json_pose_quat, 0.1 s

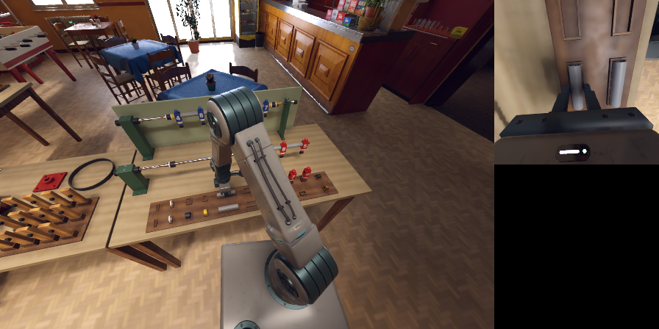R 446 212 33, 0 0 -100, -99 -13 0, 28. Base. Camera 1 144 765, 65 -6 -76, -9 -100 0
{"arm": {"position": [0.446, 0.212, 0.033], "rotation": [0.002, 0.751, -0.660, 0.000], "gripper": 0.028}, "base": [0.000, 0.000, 0.000]}

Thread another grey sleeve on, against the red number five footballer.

{"arm": {"position": [0.446, 0.212, 0.028], "rotation": [0.001, 0.751, -0.660, -0.001]}}
